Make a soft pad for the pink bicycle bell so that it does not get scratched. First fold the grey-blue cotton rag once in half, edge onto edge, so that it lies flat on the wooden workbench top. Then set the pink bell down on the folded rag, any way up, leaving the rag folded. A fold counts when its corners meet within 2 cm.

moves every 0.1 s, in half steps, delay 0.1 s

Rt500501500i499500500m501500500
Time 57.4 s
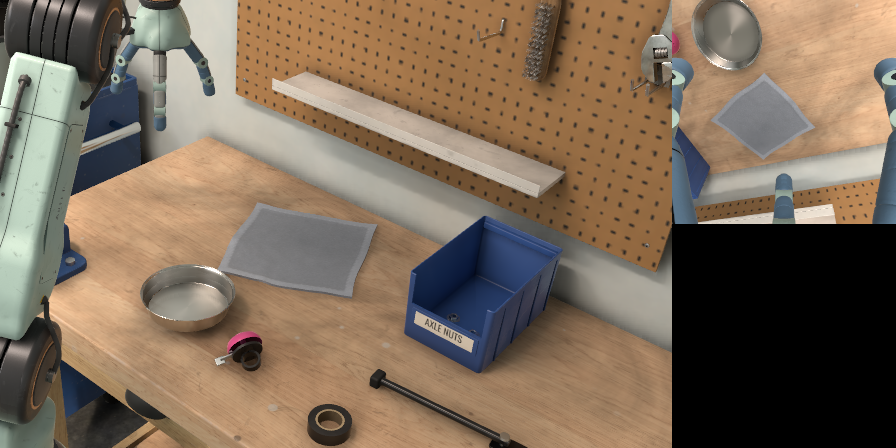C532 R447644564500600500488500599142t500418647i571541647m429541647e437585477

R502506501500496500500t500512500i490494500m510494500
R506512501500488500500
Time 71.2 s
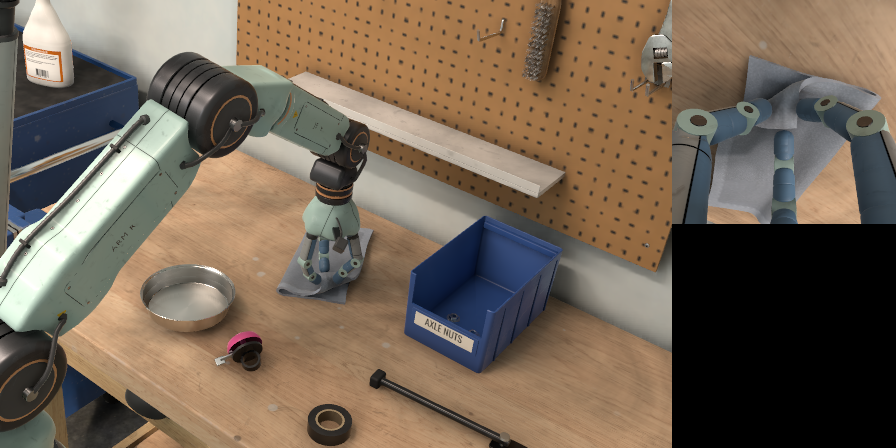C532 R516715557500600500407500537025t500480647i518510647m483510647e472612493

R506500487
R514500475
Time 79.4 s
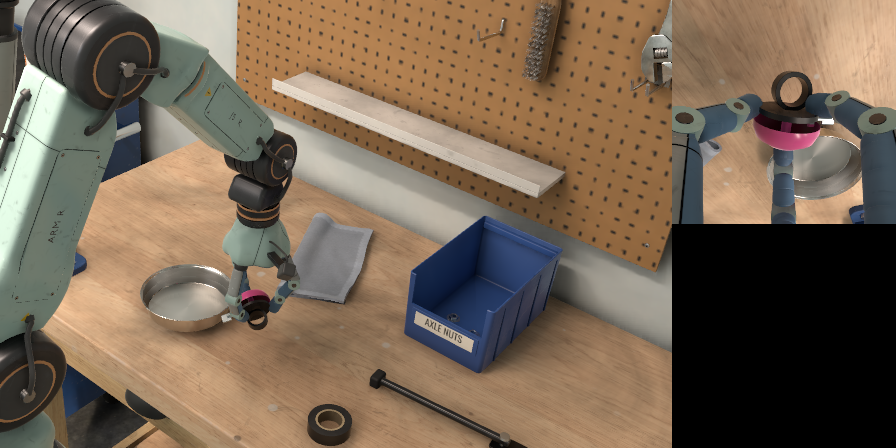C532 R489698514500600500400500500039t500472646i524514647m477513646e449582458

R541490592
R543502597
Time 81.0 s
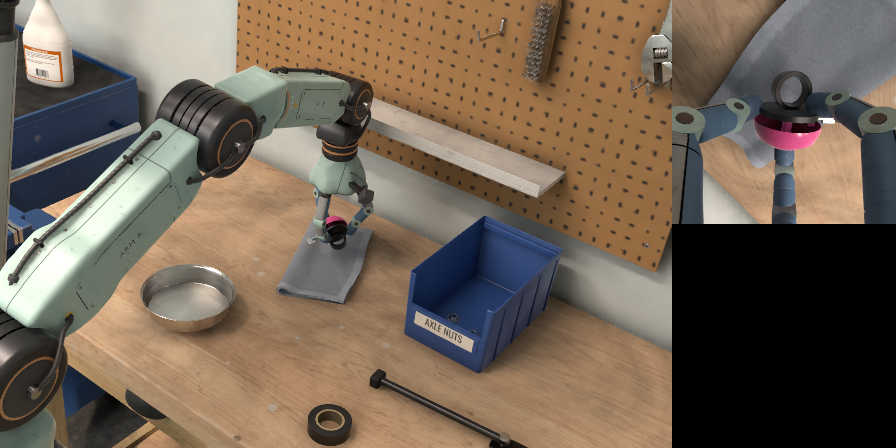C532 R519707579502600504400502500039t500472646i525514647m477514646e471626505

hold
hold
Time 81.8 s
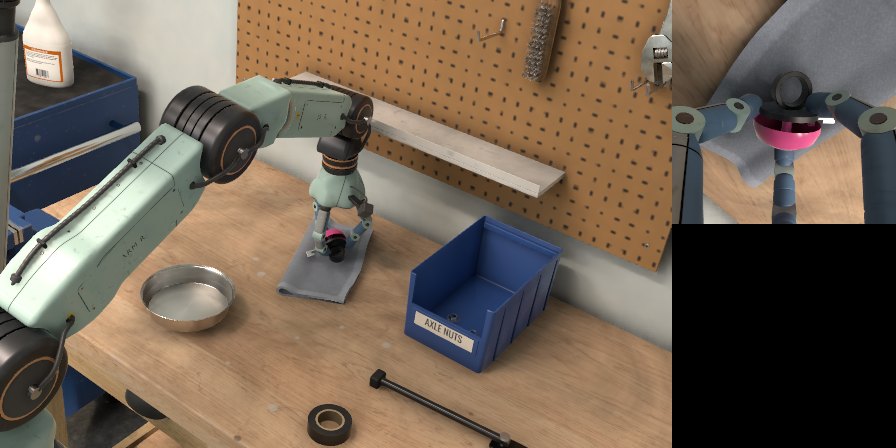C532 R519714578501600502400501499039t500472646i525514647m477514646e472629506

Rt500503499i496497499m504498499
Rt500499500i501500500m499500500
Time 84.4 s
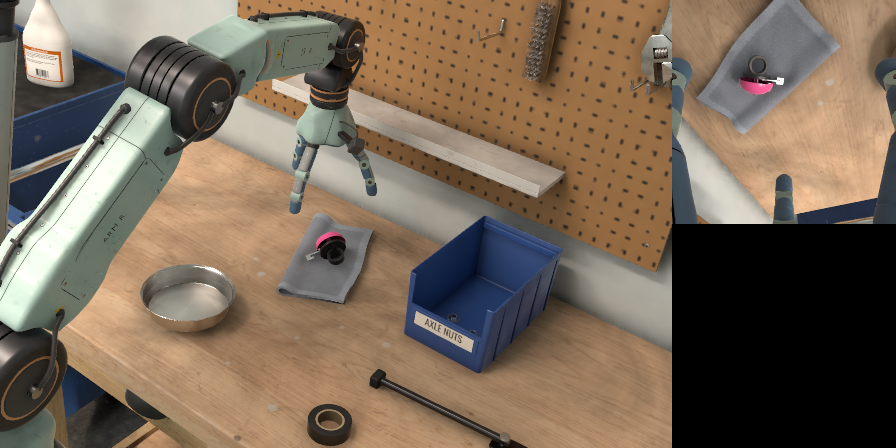C532 R511680568500600500400500500142t500417647i571541646m429541646e465608494

hold
hold
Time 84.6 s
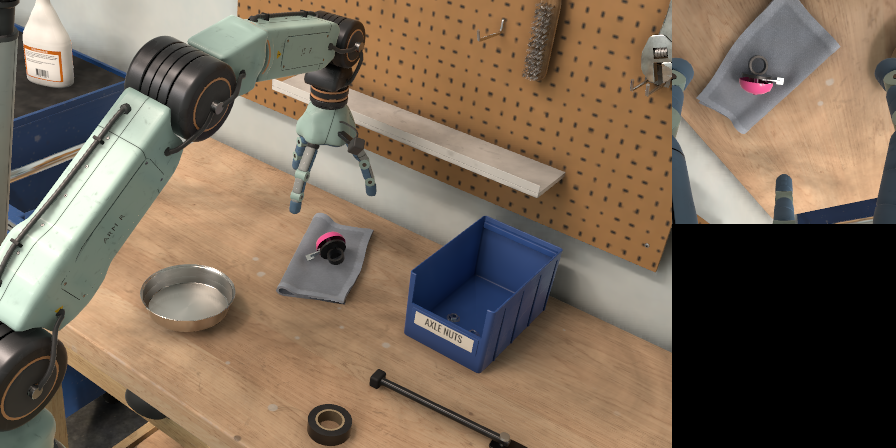C532 R511680568500600500400500500142t500418647i571541646m429541646e465608494

hold
hold
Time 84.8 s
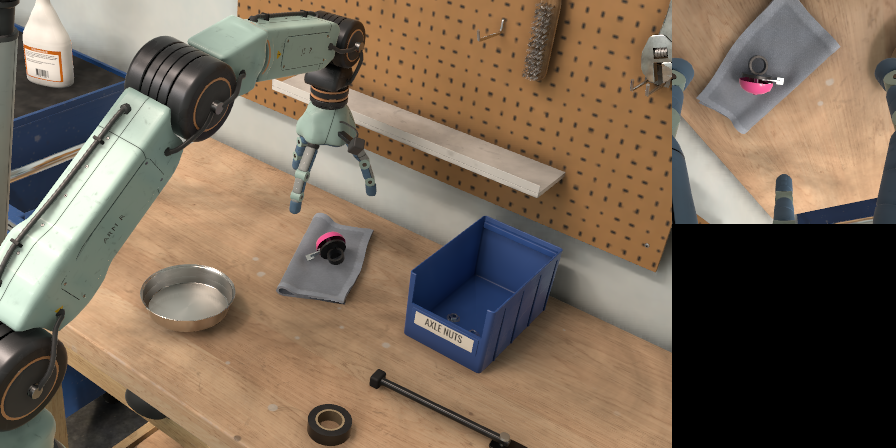C532 R511680568500600500400500500142t500418647i571541646m429541646e465608494

hold
hold
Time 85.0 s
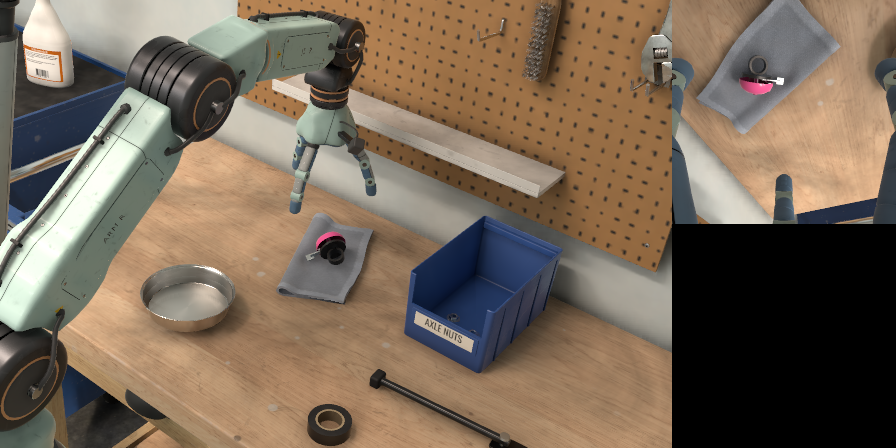C532 R511680568500600500400500500142t500418647i571541646m429541646e465608494

done
